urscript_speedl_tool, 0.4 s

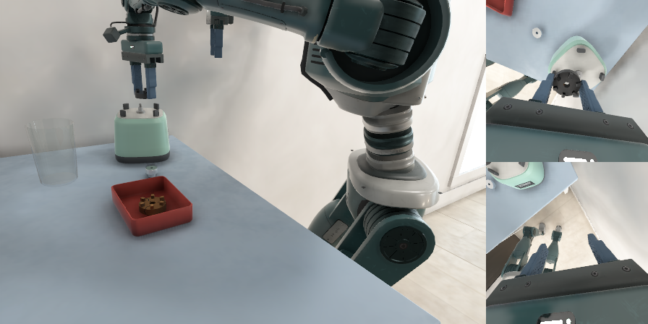R -74 64 1010, 0 100 0, -21 0 98, 77. L -237 155 842, 1 100 -1, -73 1 68, 49. Base. Camera 330, 2 37 93, 100 -4 0

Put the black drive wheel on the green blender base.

speedl(in_tool([0.000, 0.000, 0.000, 0.00, 0.00, 0.00]), a=5) # right
rq_move(76) # right
speedl(in_tool([0.002, 0.050, 0.033, 0.00, 0.00, 0.01]), a=5) # left
rq_move(165) # left
set_base([0.000, 0.000, 0.000])
